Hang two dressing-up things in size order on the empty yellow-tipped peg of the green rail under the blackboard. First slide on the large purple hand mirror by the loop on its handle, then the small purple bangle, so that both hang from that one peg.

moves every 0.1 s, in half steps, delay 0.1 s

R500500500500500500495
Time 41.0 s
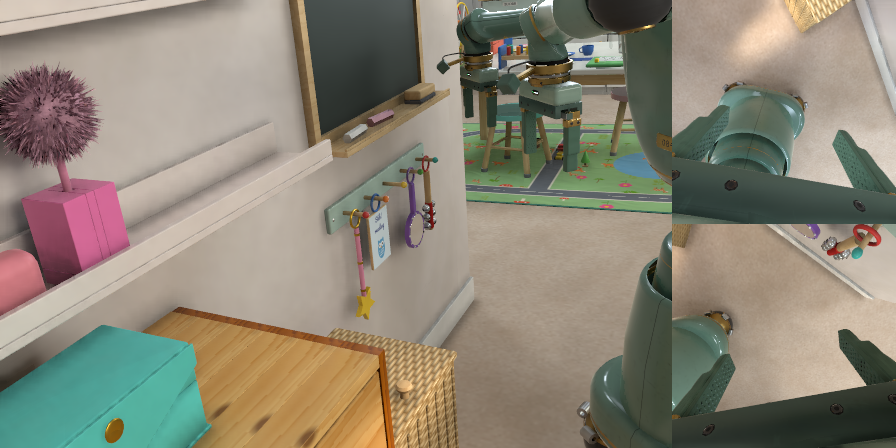C521 R576601651501600500474500597110e648541645 L578586515500600500474500597110e579515445

R494500498501504510500 L505510490
R486502497504510524496 L512526473
R480504495504514532500 L517536461
R478504496504516536495 L519540457
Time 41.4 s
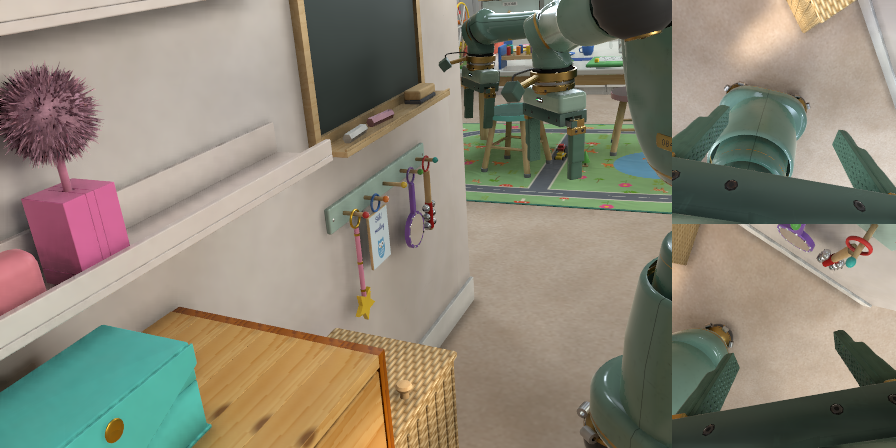C521 R574602651490600502479496598101e651544643 L579590512500600500474500597110e580517443

R476504496504518536500 L519542457
R478504498504516536495 L519540459
R478504498504516536500 L517540459
R478502498504516536495 L517540459
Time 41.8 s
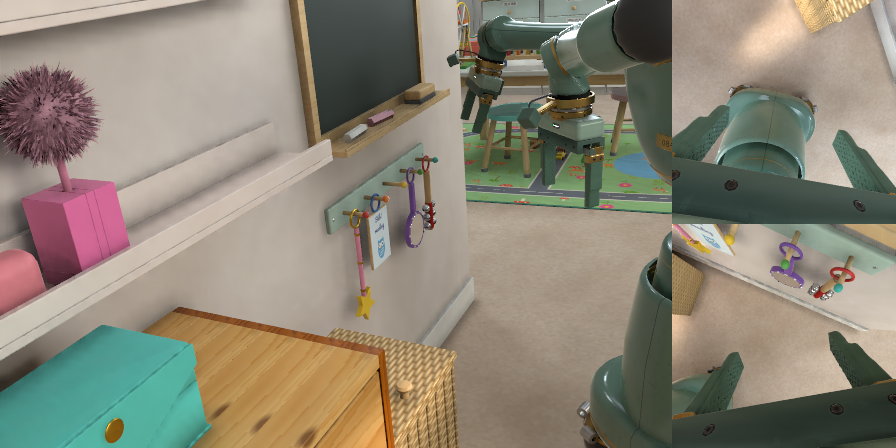C521 R569603650463593509495489599091e659558629 L583600502500600500474500597110e584524432

R478502496504516536500 L517540459
R478502498504516536496 L517540457
R480502497504516536500e510554417 L517540457
R480500497507516538495 L519540459
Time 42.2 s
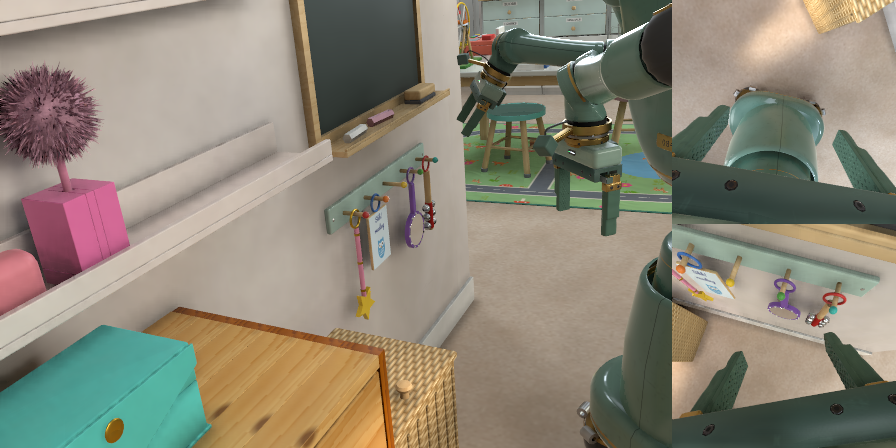C521 R564604649442580517509486599082e662569614 L587608493500600500474500597110e589530424

R480500497507518538500 L514530469
R482500497504518536495
R482500499504516536500
R482500499504516536495
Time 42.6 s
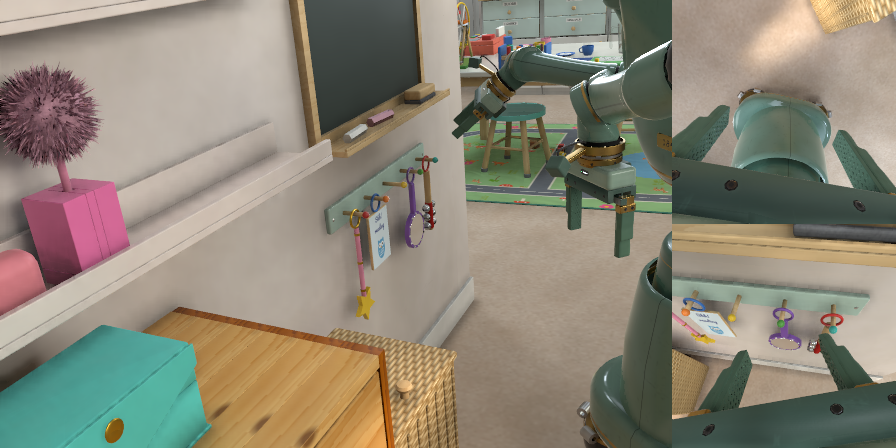C521 R559604649426562528525487596072e662577597 L588612489500600500474500597110e592532421

R482500499504516536500
R484500497504516536500
R488498499504512528500
Re506498494
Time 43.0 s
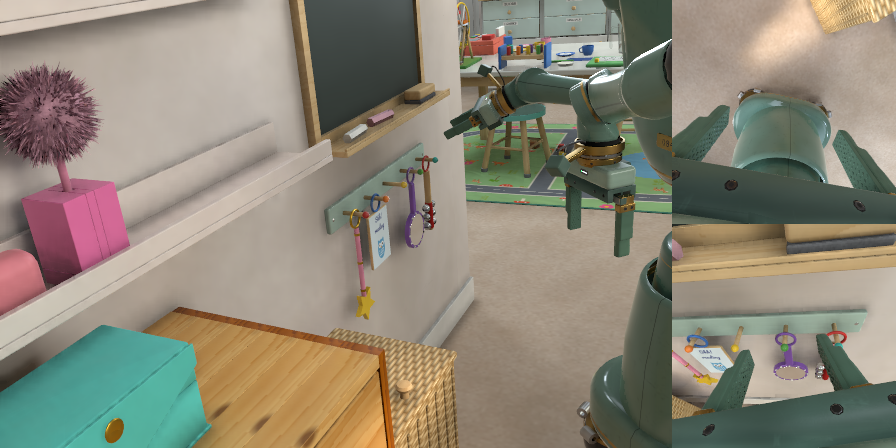C521 R556604648417542537537491592067e660581586 L588612489500600500474500597110e591532421

R498498500500502504496e515490519 Le506508496
R494500498501506512500e508496503
R490500499504512524500
R490500499504510522500e495506482 L500500498
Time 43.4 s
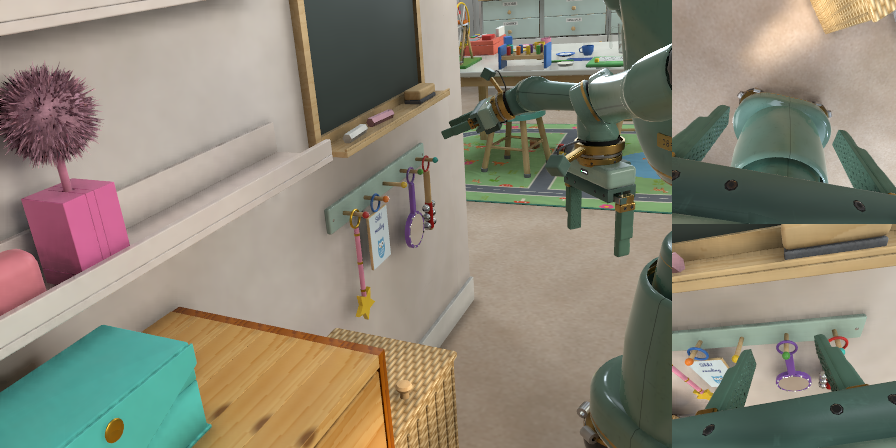C521 R554604648416534542542494590063e661580585 L588612489500600500474500597110e592534421

Re507496508
Re514490523
R500498500500502504495e511492517
R494498498501508516500e493504490
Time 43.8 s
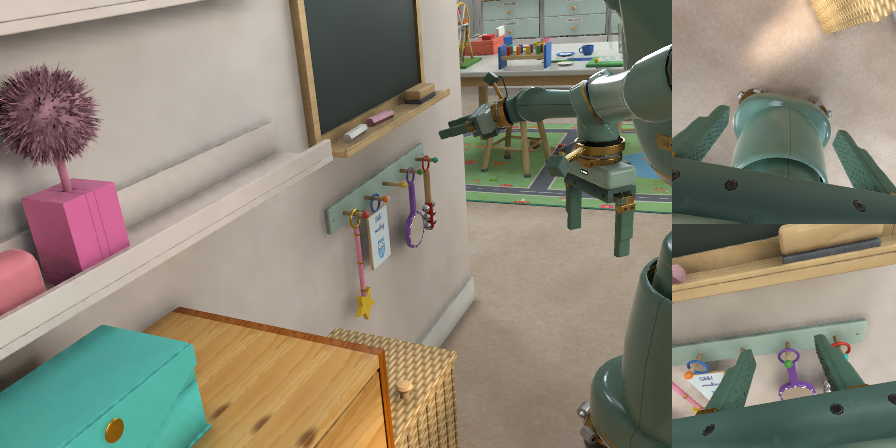C521 R554604648415529544545495589059e662580587 L588612489500600500474500597110e592534421

R490498499504512526500
R492500497503508518500
R498500498
hold
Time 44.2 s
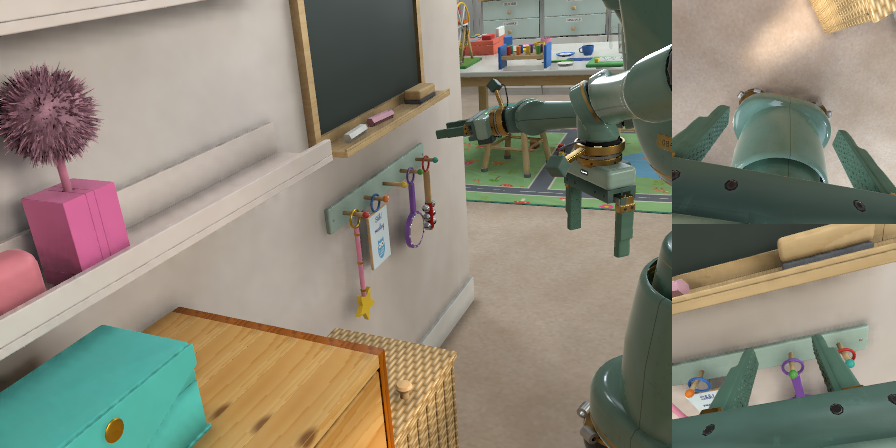C521 R552603647415518549550500587058e659581583 L588612489500600500474500597110e592533421

hold
L500500500
R500508502e500506502 L500508500e496506498
R500520502e500516504 L502520500e492518499
R500532500e500526502 L500532500e486532497
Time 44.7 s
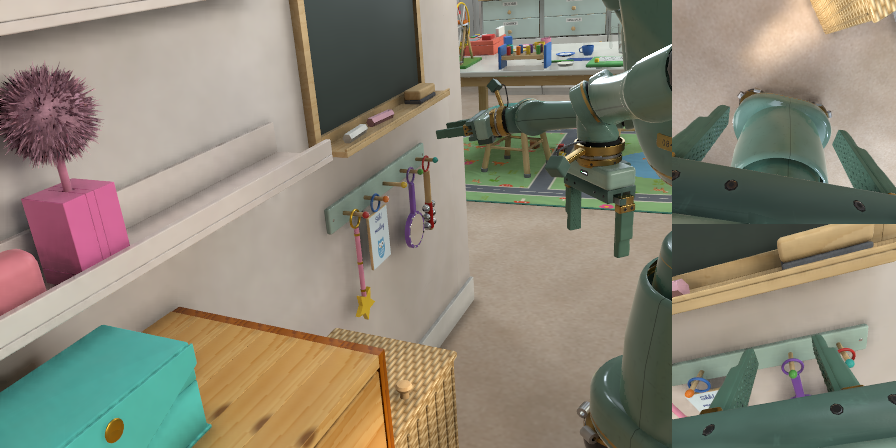C521 R552605648415518549550500587058e659583584 L589613489500600500474500597110e591535421

R500542498e500534500 L500542500502500500500e484544497
R502552500e498538500 L500552500e482552499
R502556500e496538500 L500556500e482556499
R500550500e496536500 L500550500e482554501
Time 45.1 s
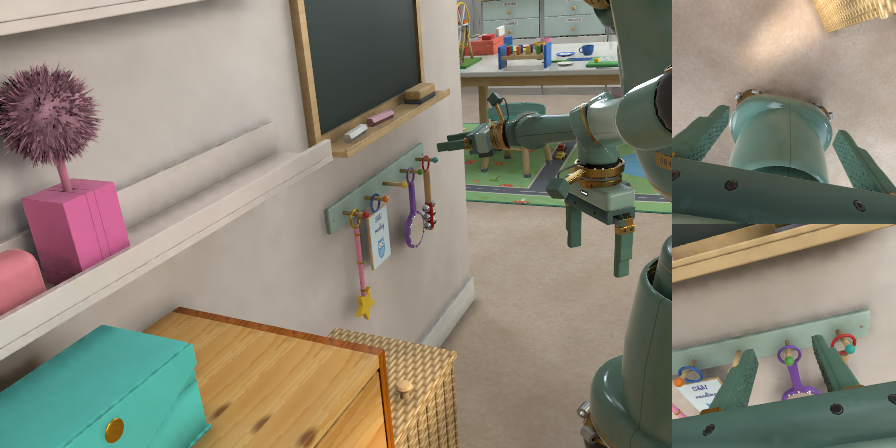C521 R552615648415518549550499587058e659590584 L589623489501600501474500597110e588546420

R500544500e496534500 L502544500e482550499
R500542500e496534500 L502542500e480548501
R500542500e496534498 L500542500e480550501
R500542500e496534498 L500542500e480550501
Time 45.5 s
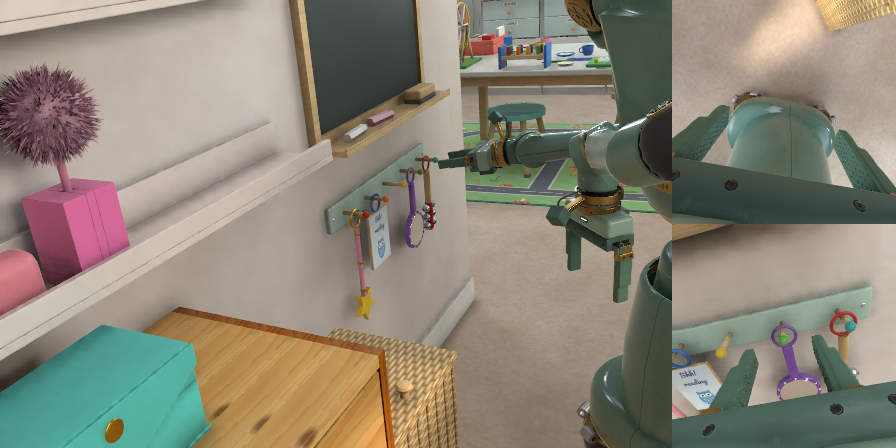C521 R552625648415518549550500587058e658598584 L589633489501600501474500597110e584556420

R502540500e498534498 L500540500500500498500e480548499
R502542500e498532500 L500542500e480550501
R500542500e496532500 L500542500e478550502
R500540500e496534500 L502542500e478548502
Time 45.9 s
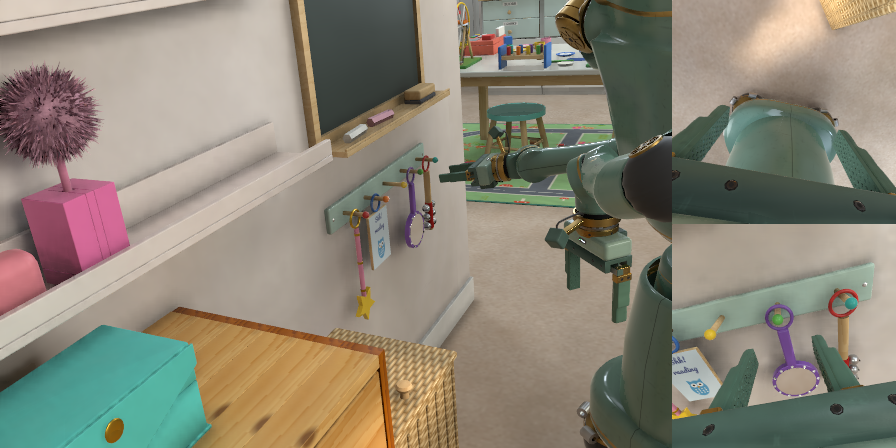C521 R552634647415518549550500587058e657604583 L589642489502600500474500597110e580567420

R500540500e496534498 L502540500e476550502
R500542500e496534498 L500542500500500502500e476552504
R500540500e494534498 L500542500e474550504
R500532500e496532498 L500534500e472544506
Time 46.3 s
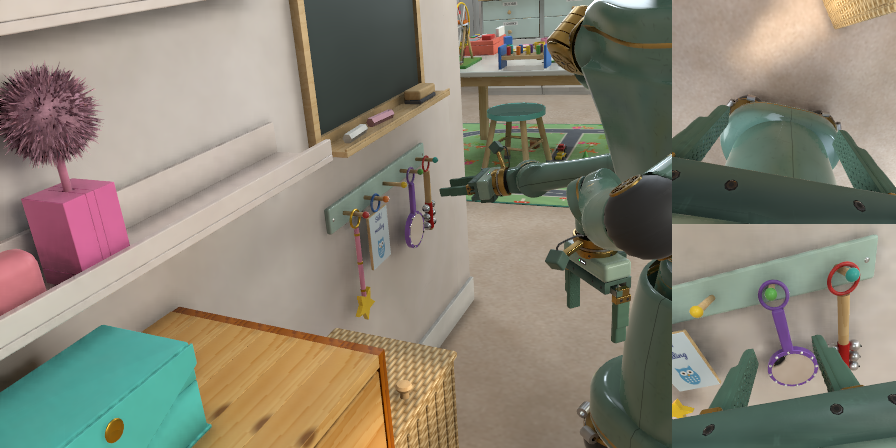C521 R552643648415518549550500587058e657612583 L589651489501600501474500597110e575577420

R500522500e498524498 L500520500e476528506
R500510500500500502500 L500508500498500502500
hold
hold
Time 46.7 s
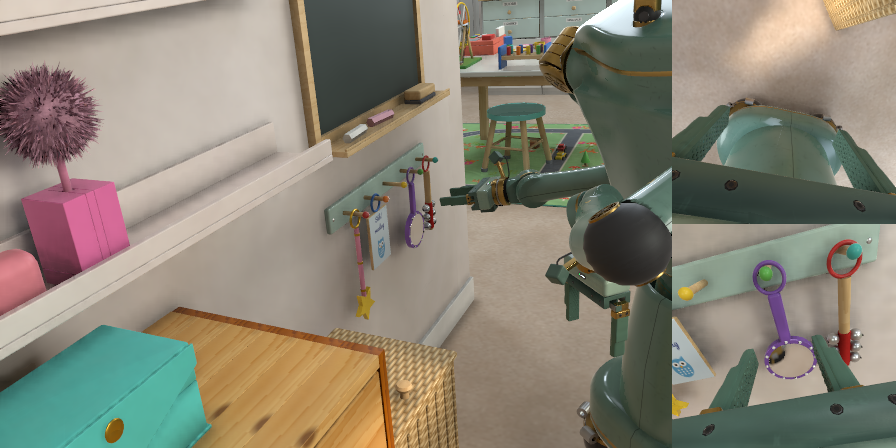C521 R552646648415517549550500587058e656615583 L588655489500600500474500597110e571580421

hold
R500500500
R498498502500500500495
R469494516
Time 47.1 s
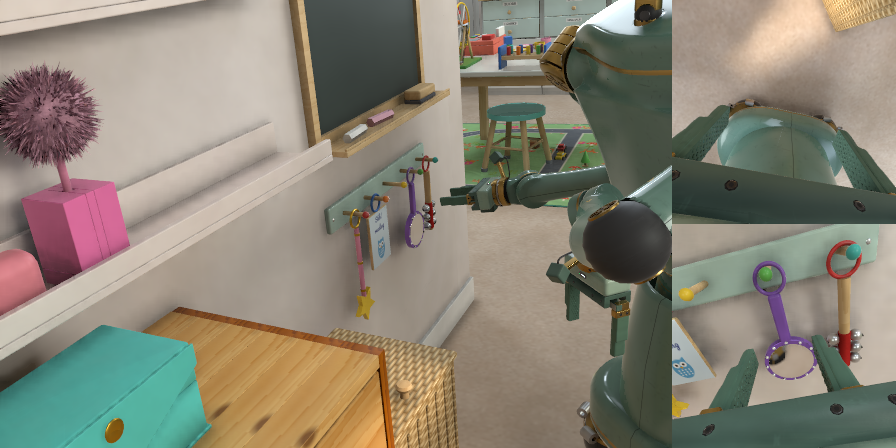C521 R552646648415517549550500587058e656615583 L588655489500600500474500597110e571581421

R436492530500500500494
R422492537
R428494537500500498494
R436500534
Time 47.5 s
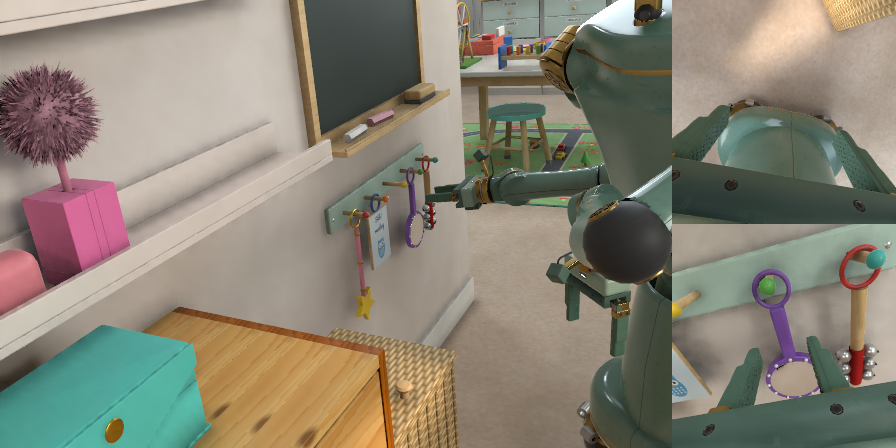C521 R539645654415517549550500587042e645621591 L588655489500600500474500597110e571581421

R446506530498500500492
R463506521
R481502509
R492500505
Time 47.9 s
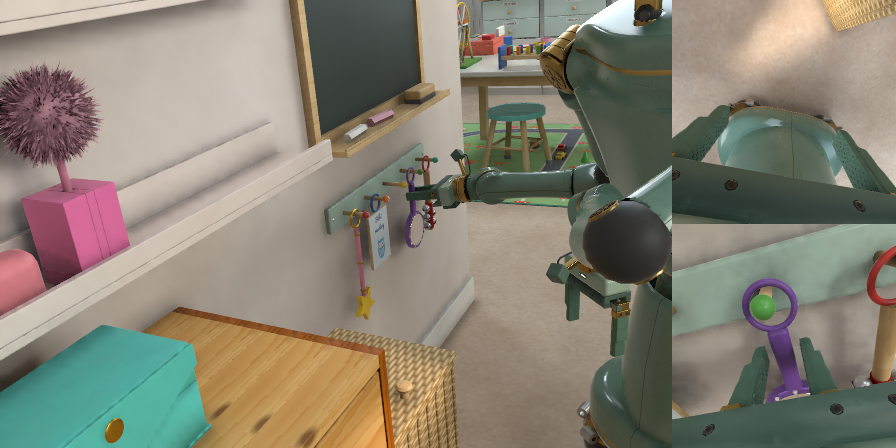C521 R529646659414517549550500587034e637623596 L588655489500600500474500597110e571581421

hold
hold
R502500500500500500481
hold
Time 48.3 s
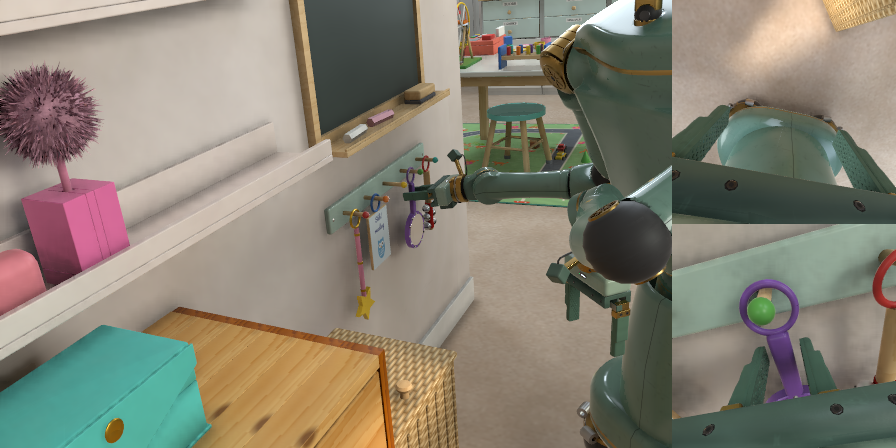C521 R529646660415518549550500587034e636624596 L588655489500600500474500597110e571581421

hold
hold
hold
R502500500500500500493
R502500500500500500504
hold
R500500500
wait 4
Re505496508
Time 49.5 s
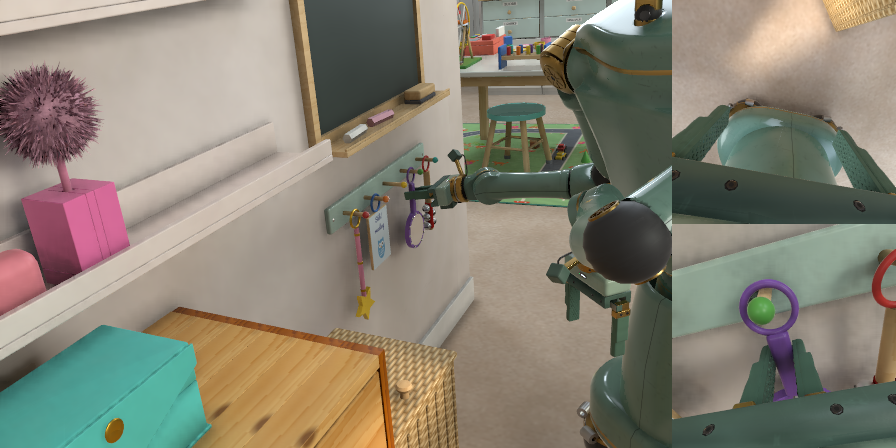C521 R529646660415517549550500587019e636624596 L588655489500600500474500597110e571581421

hold
Re507492512
hold
Re505492514
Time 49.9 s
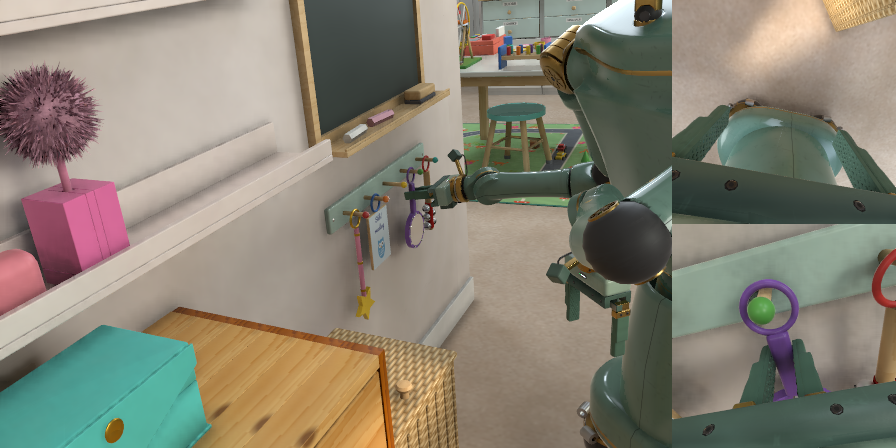C521 R529646660415517549550500587019e637622598 L588655489500600500474500597110e571581421

R500498500
R502488498
R506478496
R523480486
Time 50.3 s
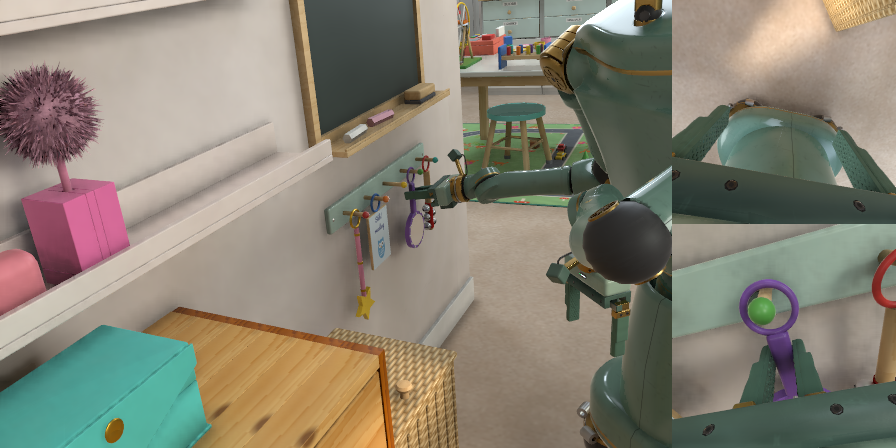C521 R529645659415518549550501587019e639621600 L588655489500600500474500597110e571581421

R541490477502500500500
R548496473
R542498469
R515500457
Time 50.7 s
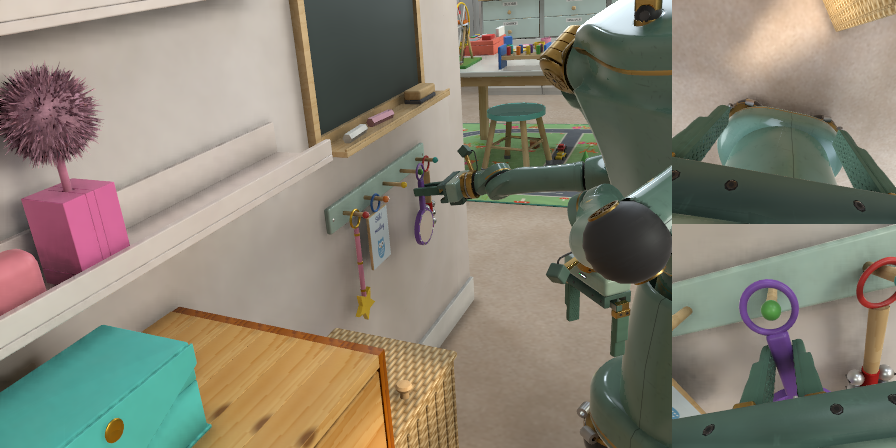C521 R536643655415518549550500587019e645619595 L588655489500600500474500597110e571581421

R486500443e500510468
R467498434e488518467
R463498432e479522461
R461500430e475524456
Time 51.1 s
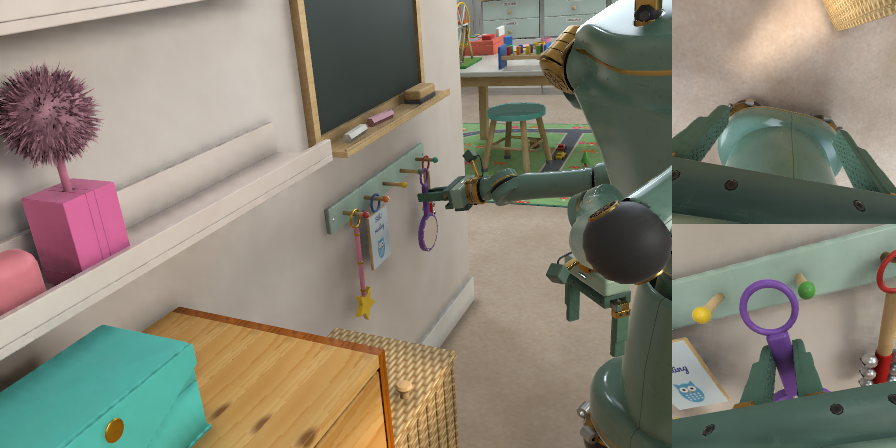C521 R534643642415518549550500587019e645622585 L588655489500600500474500597110e571581421

R463500432e475520456
R475500456e482512471
R491498483e493504490
hold
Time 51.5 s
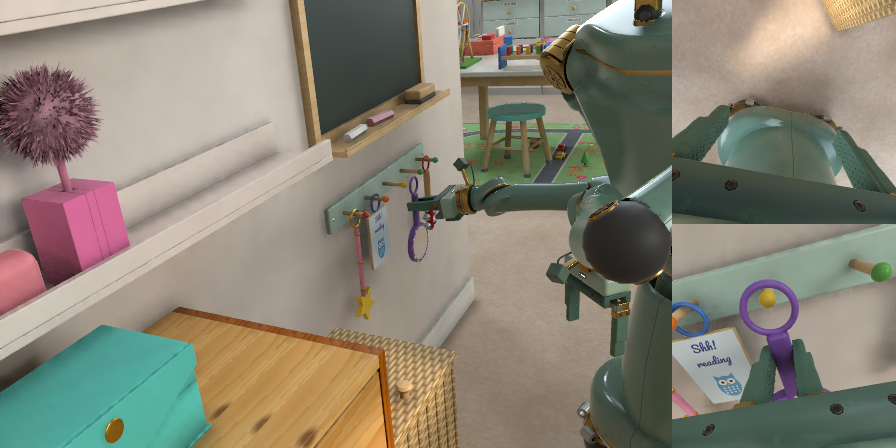C521 R527643631415517549550500587019e641625579 L588655489500600500474500597110e571581421

hold
hold
hold
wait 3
R483498511
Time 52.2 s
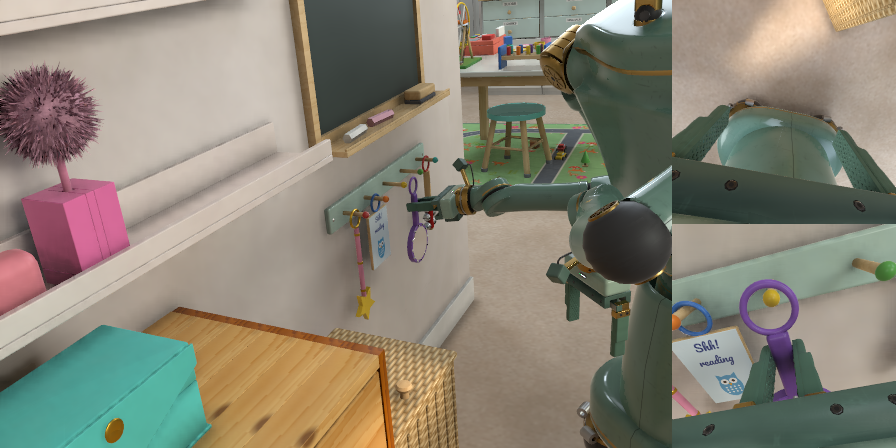C521 R527643631415517549550500587019e642625579 L588655489500600500474500597110e571581421

R465498522
R458498525
R457500523
R459500523
